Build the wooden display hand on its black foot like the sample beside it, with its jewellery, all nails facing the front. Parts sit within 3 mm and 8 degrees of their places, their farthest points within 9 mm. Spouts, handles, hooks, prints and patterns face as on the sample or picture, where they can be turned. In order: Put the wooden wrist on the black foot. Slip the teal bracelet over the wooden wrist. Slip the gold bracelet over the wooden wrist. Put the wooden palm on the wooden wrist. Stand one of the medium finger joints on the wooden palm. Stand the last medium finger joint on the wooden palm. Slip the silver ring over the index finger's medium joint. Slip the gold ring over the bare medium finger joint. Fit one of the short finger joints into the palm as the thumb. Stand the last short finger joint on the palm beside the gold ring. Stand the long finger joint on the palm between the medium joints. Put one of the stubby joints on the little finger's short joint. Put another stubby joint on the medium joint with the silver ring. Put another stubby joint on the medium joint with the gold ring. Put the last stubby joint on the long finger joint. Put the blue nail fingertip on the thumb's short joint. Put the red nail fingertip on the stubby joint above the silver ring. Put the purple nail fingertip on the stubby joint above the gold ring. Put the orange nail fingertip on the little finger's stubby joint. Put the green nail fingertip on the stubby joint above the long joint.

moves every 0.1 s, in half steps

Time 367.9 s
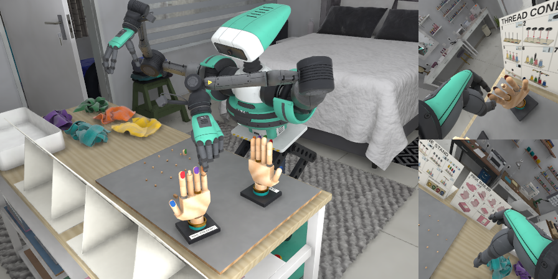C526 R417583575499600501429500430096t515488623i521606624m504606625r487607622l472604602e430599649 L489624462499600494473506596012t515472624i515434625m506457574r490459565l478460558e568576487

L497480503497500500500r500501501
L499486501r500501501
Ll501501501
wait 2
Lt499496500i500503500
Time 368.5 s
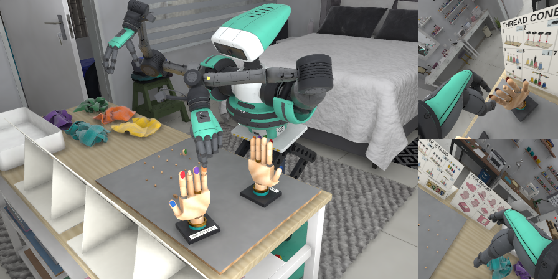C526 R417583575499600501429500430096t515488623i521606624m504606625r487607622l472604602e430599649 L489621462500600493473507596012t515472624i515434625m507457574r490460566l479461560e568575488

Lt500495500i501504500
Lt500495500i501504500
Lt500495500i500504500
Lt500495500i500504500
